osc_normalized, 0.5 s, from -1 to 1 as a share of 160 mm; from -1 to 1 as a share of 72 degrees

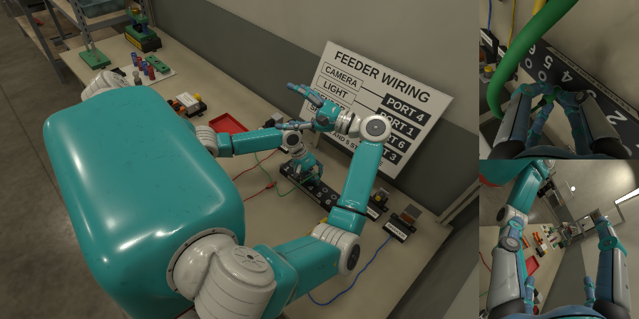R 430 33 416, -39 92 -7, 89 40 24, 126, tips 0 -73 123, 72 0 123, 0 72 123, -72 0 123. L 562 -13 52, 29 -46 -84, -93 8 -37, 12, tips 0 5 122, 20 0 122, 0 -21 122, -11 0 125. Base. Camera -38 -397 902, 38 54 -75, 82 -57 1

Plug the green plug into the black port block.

[0.000, 0.000, 0.000, 0.000, 0.000, 0.000, -1.00, 0.000, 0.000, 0.000, 0.000, 0.000, 0.000, 0.000, 0.000, 0.000, 0.000, 0.000, 0.000, 0.000, 0.000, 0.000, 0.000, 0.000, 0.000, 0.33, 0.000, 0.102, 0.010, 0.047, 0.000, 0.010, 0.000, -0.016, 0.008, -0.084, 0.000, -0.002, 0.000, 0.000, 0.000]
